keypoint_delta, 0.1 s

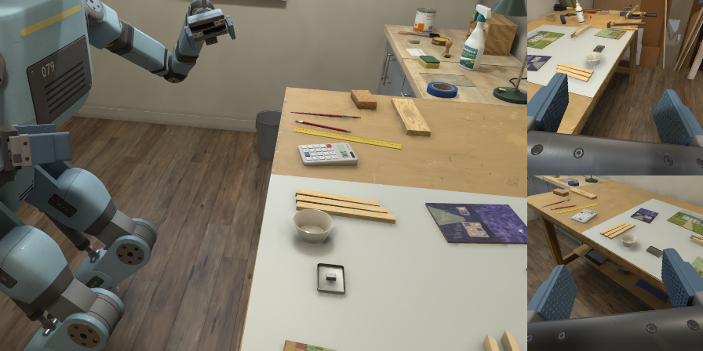R -287 321 610, 84 12 52, 53 -28 -80, 94. L -116 314 1214, 26 12 -96, -94 25 -22, 94. Camera 1495, 3 51 86, 100 -5 0

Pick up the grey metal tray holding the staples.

hold
